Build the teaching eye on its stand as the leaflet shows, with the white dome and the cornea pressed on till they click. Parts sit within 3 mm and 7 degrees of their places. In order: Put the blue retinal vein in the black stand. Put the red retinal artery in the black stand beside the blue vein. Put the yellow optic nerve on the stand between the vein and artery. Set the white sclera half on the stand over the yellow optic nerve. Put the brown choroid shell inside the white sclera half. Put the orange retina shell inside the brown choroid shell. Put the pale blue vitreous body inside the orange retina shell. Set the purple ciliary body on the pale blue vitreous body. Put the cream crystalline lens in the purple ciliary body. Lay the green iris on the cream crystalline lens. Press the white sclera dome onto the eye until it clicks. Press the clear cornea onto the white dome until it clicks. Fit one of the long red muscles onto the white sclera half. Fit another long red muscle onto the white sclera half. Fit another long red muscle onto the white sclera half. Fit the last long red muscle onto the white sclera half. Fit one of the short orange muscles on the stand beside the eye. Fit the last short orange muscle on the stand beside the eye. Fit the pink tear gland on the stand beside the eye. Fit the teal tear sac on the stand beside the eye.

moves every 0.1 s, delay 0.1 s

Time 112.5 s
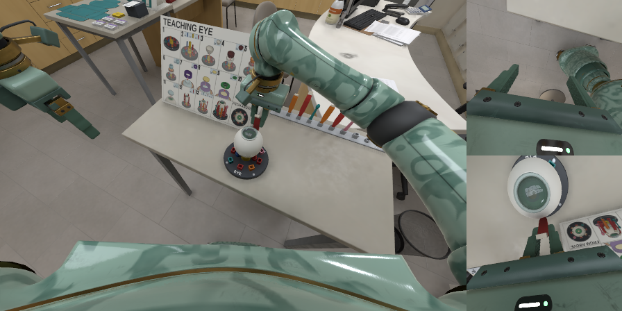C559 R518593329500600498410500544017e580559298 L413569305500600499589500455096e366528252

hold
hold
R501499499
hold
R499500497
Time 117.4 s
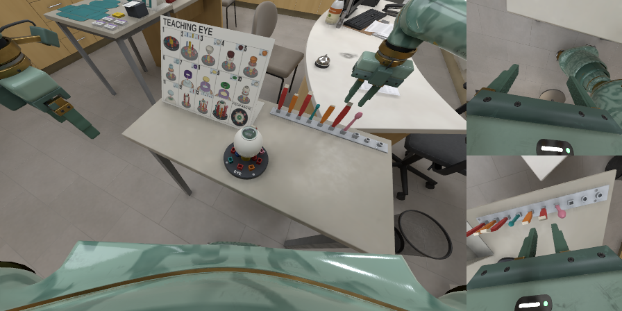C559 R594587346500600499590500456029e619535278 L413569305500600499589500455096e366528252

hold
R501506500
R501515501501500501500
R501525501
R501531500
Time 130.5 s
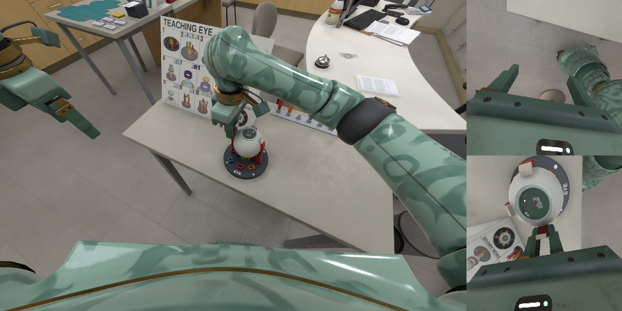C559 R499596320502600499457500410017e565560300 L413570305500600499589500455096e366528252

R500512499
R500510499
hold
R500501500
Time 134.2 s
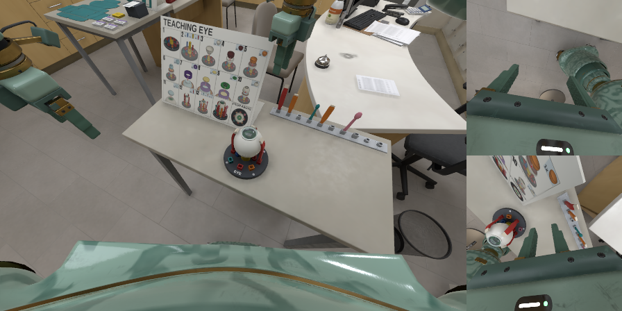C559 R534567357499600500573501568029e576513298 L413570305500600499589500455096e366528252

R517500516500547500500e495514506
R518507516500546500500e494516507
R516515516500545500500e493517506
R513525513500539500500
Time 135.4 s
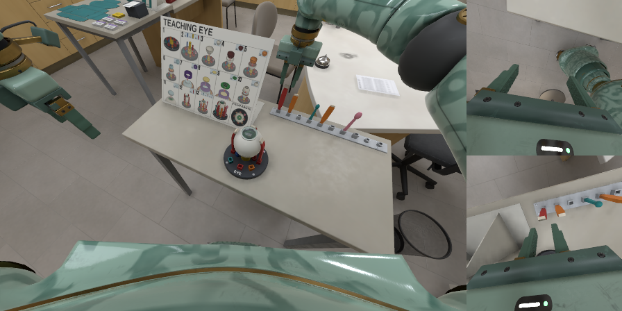C559 R547587370500600500590500456029e572529302 L413570305500600499589500455096e366528252

hold
R500506500500500499500
R500515501500501499500
R500525502
R500531501
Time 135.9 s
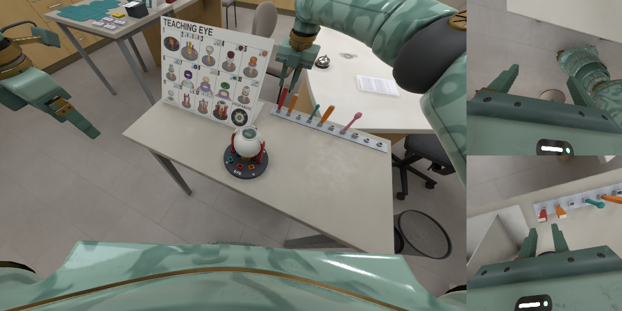C559 R547590370500600499590500456029e571531303 L413570305500600499589500455096e366528252

R501527500
R501519499
R500510499
R500503500501500500471
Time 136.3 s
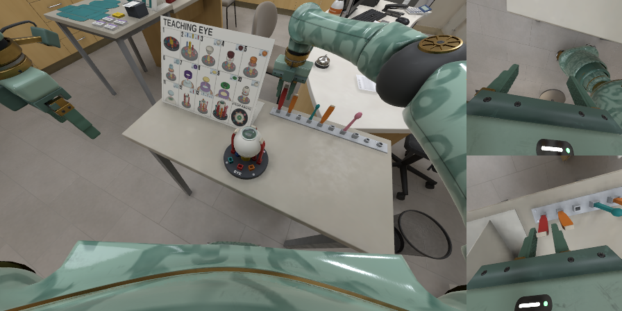C559 R547602371500600499590499456029e570537303 L413570305500600499589500455096e366528252

hold
hold
hold
R500497499
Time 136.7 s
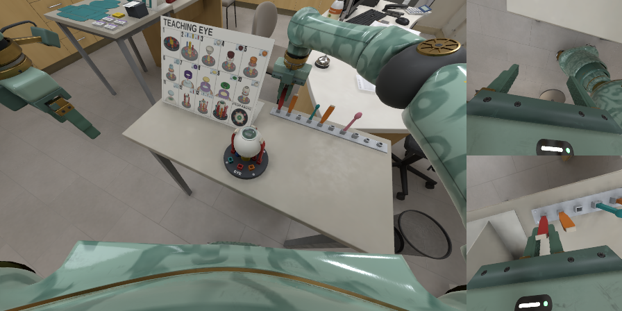C559 R547603371500600500590500456017e570538303 L413570305500600499589500455096e366528252

R500490499
R500483499
R499478495e507483498
R497478488
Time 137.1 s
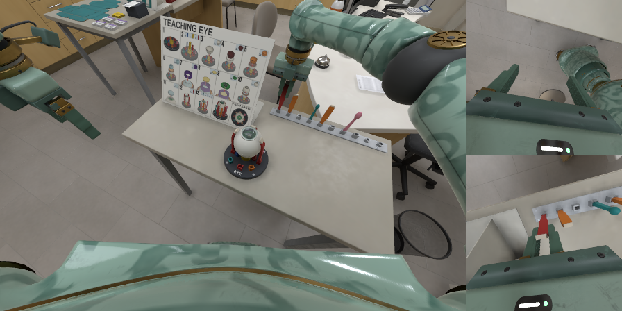C559 R547598370500600500590500456017e571536303 L413570305500600499589500455096e366528252

R493481474
R489485459
R487487448
R486489442
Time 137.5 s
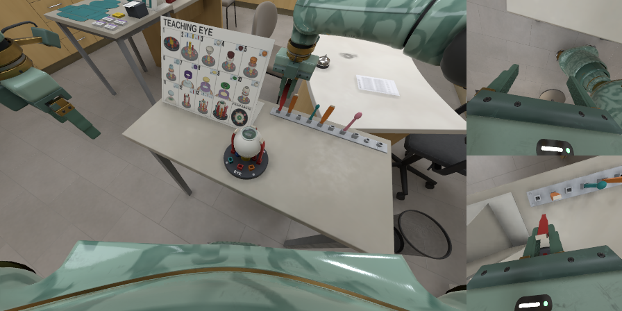C559 R543591357501600501590500456017e583526299 L413570305500600499589500455096e366528252

R485490441e524475484
R485490441499499500500
R485490441
R485489441
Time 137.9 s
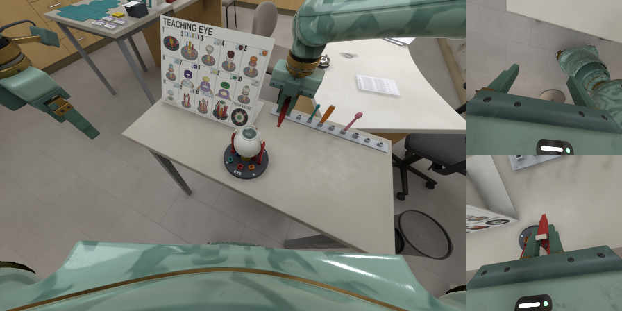C559 R538587335501600501590500456017e595515292 L413569305500600499589499455096e366528252

R484490441
R484490441500500500500
R483491441
R482492443
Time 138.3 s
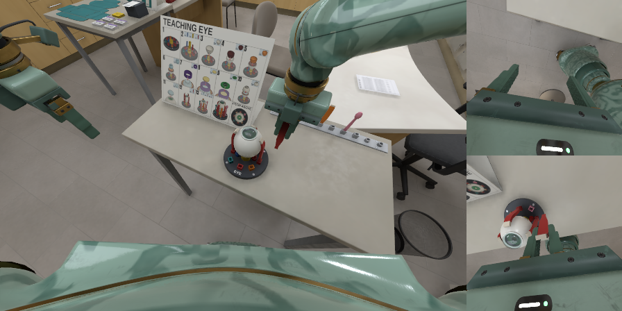C559 R531582307501600502590500456017e597506287 L413569305500600499589500455096e366528252

R479497453
R474503467
R468510486
R464517502
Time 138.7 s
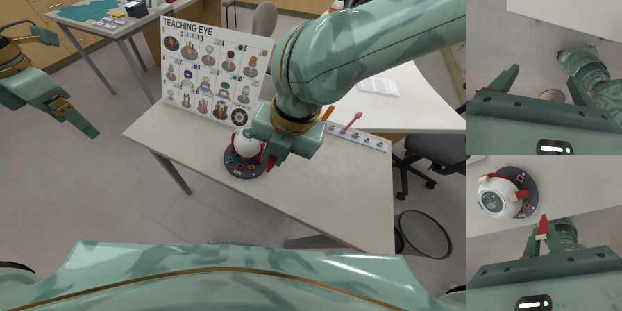C559 R522582289501600502590499456017e590499287 L413569305500600499589500455096e366528252

R465521515
R468521523e470522519
R475518523
R482513518
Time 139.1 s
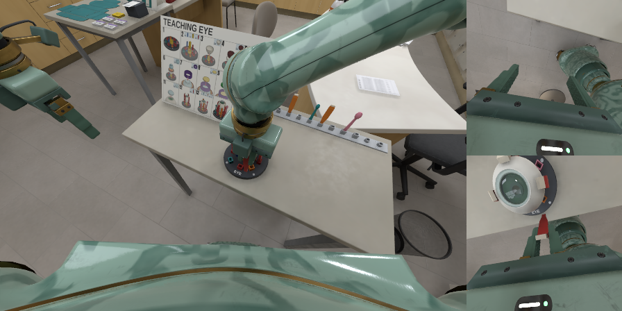C559 R508591296501600501590499456017e574504295 L413570305500600499589500455096e366528252

R490507511
R496502504
hold
hold
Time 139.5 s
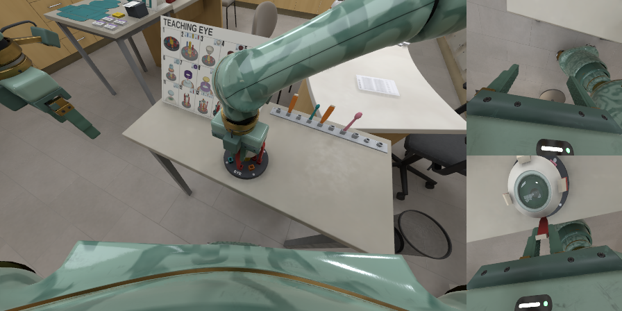C559 R504594300501600501590500456017e570509297 L413570305500600499589500455096e366528252

R503501504500500501500
R506502509
R505505507
R502508502
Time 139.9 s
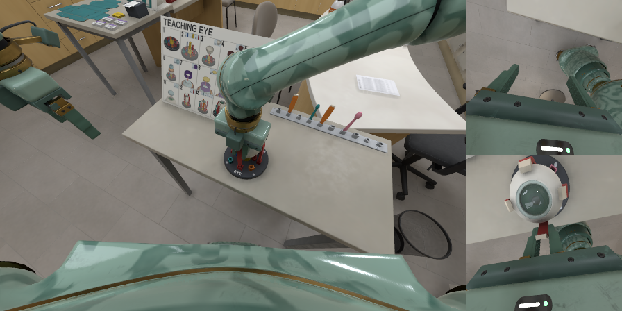C559 R505594302500600501590501456017e572510297 L413570305500600499589500455096e366528252

R500511499501500500500
R500512499
R500512500
R500510500
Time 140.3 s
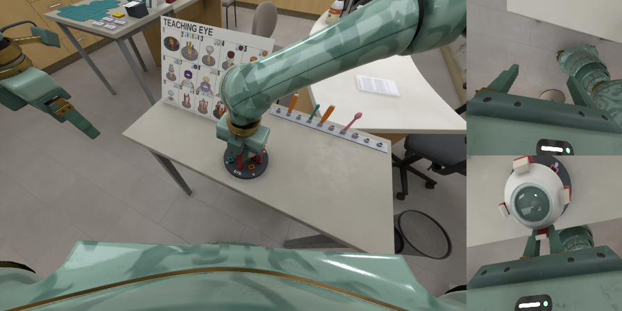C559 R506599302500600502590501456017e571512298 L413570305500600499589500455096e366528252

R500505500
hold
R500501500
hold
R500501500500500500510
R500501500500500500508
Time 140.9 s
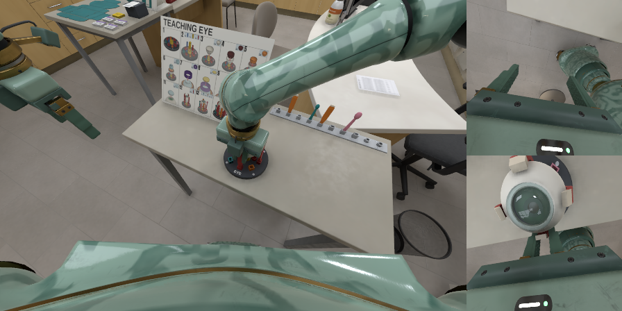C559 R505601302500600502590501456017e571514299 L413570305500600499589500455096e366528252

hold
hold
R500497499
R500489499
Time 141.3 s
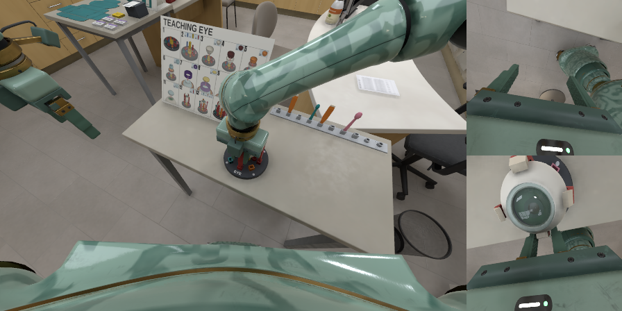C559 R505602302500600502590501456025e571514299 L413570305500600499589500455096e366528252

R501478500
R503467501
R507460503
R518461509
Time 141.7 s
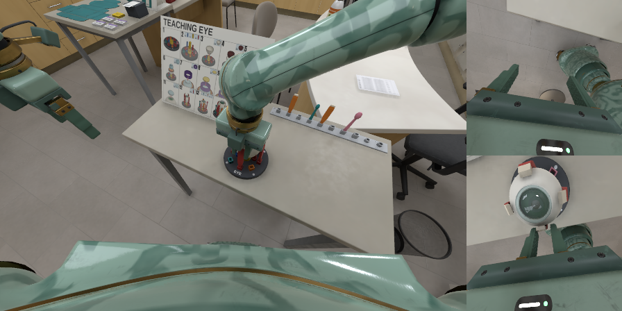C559 R506593302500600502590501456025e573508297 L413570305500600499589500455096e366528252

R530467517
R542480525
R550491530499500500504
R554500531
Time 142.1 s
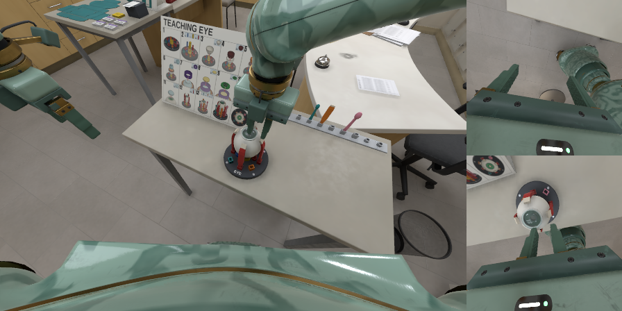C559 R515580308500600502590501456025e586503291 L413570305500600499589500455096e366528252

R554506531
R554508531
R554509531
R554509532
